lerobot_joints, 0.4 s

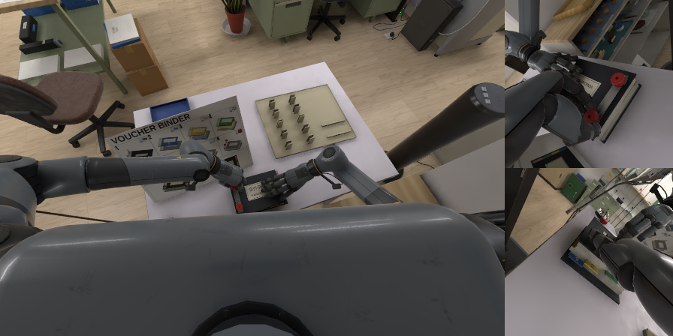R joints -1 34 -30 68 -88 69 58, 323 -156 726, -2 24 -97, -25 94 24, 28, tips 58 103 74, 33 143 97, 6 153 101, -22 145 97. L joints 38 52 -87 112 71 -34 -43, 328 54 786, -1 1 -100, 22 97 1, 20, tips 17 -30 123, 25 -67 125, 6 -66 125, -13 -40 67. Torso joints 771. Base. Head -4 68. Camera 105 -3 1501, 38 -3 -93, -7 -100 0
{"right_j1.pos": -1.4, "right_j2.pos": 34.2, "right_j3.pos": -29.9, "right_j4.pos": 68.3, "right_j5.pos": -87.6, "right_j6.pos": 68.8, "right_j7.pos": 57.8, "right_grip.pos": 29, "right_thumb_x.pos": 58.1, "right_thumb_y.pos": 103.4, "right_thumb_z.pos": 73.7, "right_index_x.pos": 33.3, "right_index_y.pos": 142.9, "right_index_z.pos": 96.7, "right_middle_x.pos": 5.6, "right_middle_y.pos": 152.7, "right_middle_z.pos": 101.1, "right_ring_x.pos": -21.9, "right_ring_y.pos": 144.5, "right_ring_z.pos": 96.5, "left_j1.pos": 37.6, "left_j2.pos": 52.4, "left_j3.pos": -86.5, "left_j4.pos": 112.2, "left_j5.pos": 70.6, "left_j6.pos": -34.0, "left_j7.pos": -42.8, "left_grip.pos": 21, "left_thumb_x.pos": 17.2, "left_thumb_y.pos": -29.8, "left_thumb_z.pos": 123.4, "left_index_x.pos": 25.3, "left_index_y.pos": -66.8, "left_index_z.pos": 124.6, "left_middle_x.pos": 5.6, "left_middle_y.pos": -66.0, "left_middle_z.pos": 124.5, "left_ring_x.pos": -13.1, "left_ring_y.pos": -40.5, "left_ring_z.pos": 66.7, "t1.pos": 771.2, "forward.pos": 0.0, "left.pos": 0.0, "turn_left.pos": 0.0, "pan.pos": -3.8, "tilt.pos": 67.9}

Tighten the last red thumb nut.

{"right_j1.pos": -1.2, "right_j2.pos": 34.8, "right_j3.pos": -31.0, "right_j4.pos": 69.0, "right_j5.pos": -90.8, "right_j6.pos": 66.5, "right_j7.pos": 60.4, "right_grip.pos": 13, "right_thumb_x.pos": 57.8, "right_thumb_y.pos": 103.6, "right_thumb_z.pos": 73.7, "right_index_x.pos": 32.3, "right_index_y.pos": 141.0, "right_index_z.pos": 98.8, "right_middle_x.pos": 3.6, "right_middle_y.pos": 128.7, "right_middle_z.pos": 120.1, "right_ring_x.pos": -22.0, "right_ring_y.pos": 144.7, "right_ring_z.pos": 96.5, "left_j1.pos": 49.7, "left_j2.pos": 40.7, "left_j3.pos": -89.1, "left_j4.pos": 99.5, "left_j5.pos": 96.1, "left_j6.pos": -57.4, "left_j7.pos": -88.5, "left_grip.pos": 0, "left_thumb_x.pos": 20.0, "left_thumb_y.pos": -56.2, "left_thumb_z.pos": 112.5, "left_index_x.pos": 24.3, "left_index_y.pos": -51.4, "left_index_z.pos": 119.6, "left_middle_x.pos": 5.6, "left_middle_y.pos": -50.6, "left_middle_z.pos": 118.4, "left_ring_x.pos": -13.2, "left_ring_y.pos": -40.5, "left_ring_z.pos": 61.7, "t1.pos": 770.4, "forward.pos": 0.0, "left.pos": 0.1, "turn_left.pos": 0.0, "pan.pos": -3.8, "tilt.pos": 67.9}
